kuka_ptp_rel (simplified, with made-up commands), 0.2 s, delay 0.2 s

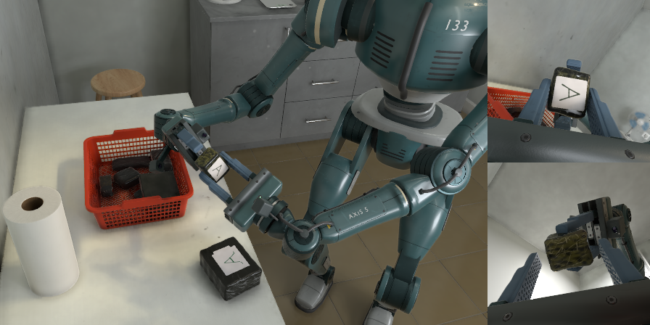R joints 8 28 11 88 123 -70 36, 498 -261 238, 48 86 18, -34 37 -87, 75. L joints 54 -15 -52 28 -31 65 -87, 511 -233 241, -10 -95 29, -88 22 43, 45. Torso joints 316. Camera 1080 141 769, -70 -39 -60, -52 85 6

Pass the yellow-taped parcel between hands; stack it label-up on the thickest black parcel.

R: PTP_REL {A1 -2.27, A2 1.74, A3 3.38, A4 -1.82, A5 2.26, A6 -3.77, A7 -1.18}
R: GRIP(109.5)
L: PTP_REL {A1 -0.33, A2 2.28, A3 -1.70, A4 3.99, A5 -1.78, A6 -2.85, A7 1.53}
L: GRIP(42.9)
